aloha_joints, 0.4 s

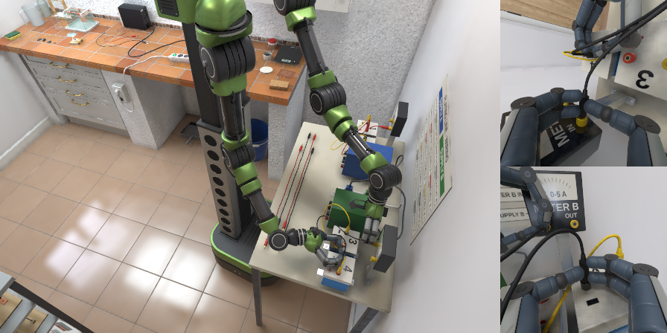R joints 31 -6 62 105 -69 -36, 539 -311 124, 99 -11 0, -11 -99 0, 3, tips 0 -8 126, 12 12 131, -12 12 130. L joints -35 39 44 9 -74 -48, 586 -258 175, 12 -78 -61, -8 61 -79, 3, tips 0 9 127, 12 -10 131, -12 -11 130. Torso joints 836. Base. Camera 531 -876 1180, -34 56 -76, 87 48 -4
[-0.618, 0.674, 0.767, 0.156, -1.292, -0.839, 0.02, 0.000, 0.009, 0.127, 0.012, -0.010, 0.131, -0.012, -0.011, 0.130, 0.533, -0.096, 1.089, 1.826, -1.199, -0.629, 0.02, 0.000, -0.008, 0.126, 0.012, 0.012, 0.131, -0.012, 0.012, 0.130, 0.836, 0.000, 0.000, 0.000]

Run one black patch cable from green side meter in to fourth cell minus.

[-0.601, 0.738, 0.644, 0.171, -1.238, -0.868, 0.00, 0.000, -0.002, 0.122, 0.012, 0.005, 0.120, -0.012, 0.003, 0.122, 0.527, -0.081, 1.052, 1.836, -1.197, -0.645, 0.00, 0.000, 0.004, 0.117, 0.012, -0.002, 0.122, -0.012, -0.001, 0.122, 0.835, 0.000, 0.000, 0.000]
